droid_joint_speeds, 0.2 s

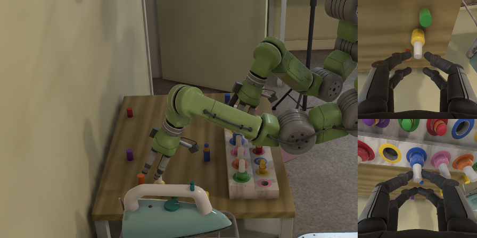R joints -36 -20 63 91 112 143 54, 454 10 118, 42 7 -90, -16 99 0, 10, tips 18 -13 146, 18 14 146, -18 5 143, -18 -5 142. L joints 1 19 42 57 147 113 44, 693 194 88, 42 -6 -91, 15 99 0, 23, tips 18 20 147, 18 -19 146, -18 -19 146, -18 20 147. Torso joints 653. Base. Camera 530 1343 946, 6 -85 -52, -100 -4 -5

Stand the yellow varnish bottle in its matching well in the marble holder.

[0.00, 0.02, -0.12, 0.05, 0.08, -0.10, 0.08, 1.00, 0.000, 0.000, 0.000, 0.000, 0.000, 0.000, 0.000, 0.000, 0.000, 0.000, 0.000, 0.000, 0.00, -0.01, -0.04, 0.01, 0.03, -0.06, 0.03, 0.81, 0.000, 0.000, 0.000, 0.000, 0.000, 0.000, 0.000, 0.000, 0.000, 0.000, 0.000, 0.000, 0.000, 0.000, 0.000, 0.00]
